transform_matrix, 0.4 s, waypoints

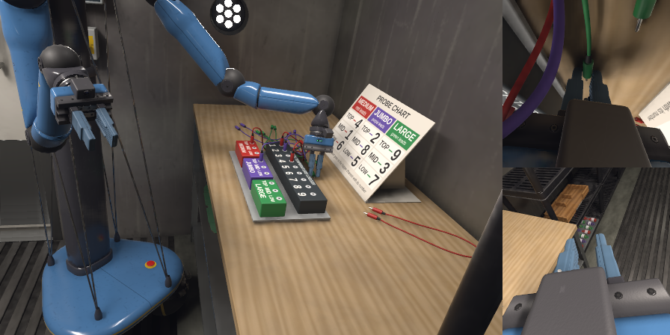R 524 -353 308, 89 -28 -37, -30 -95 0, 27. L 645 361 18, 19 -35 -91, 88 48 0, 13. Base. Camera 1058 -730 581, -46 77 -44, 83 56 10
right matrix: 0.351 -0.297 0.888 0.524 -0.105 -0.955 -0.277 -0.353 0.931 0.004 -0.366 0.308; gripper: 0.027
left matrix: -0.443 0.875 0.195 0.645 0.800 0.483 -0.355 0.361 -0.405 -0.001 -0.914 0.018; gripper: 0.013
base: 0.000 0.000 0.000

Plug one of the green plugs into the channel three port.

right matrix: 0.351 -0.297 0.888 0.523 -0.105 -0.955 -0.278 -0.353 0.931 0.004 -0.366 0.309
left matrix: -0.331 0.876 0.352 0.640 0.603 0.483 -0.635 0.369 -0.726 0.002 -0.688 0.017
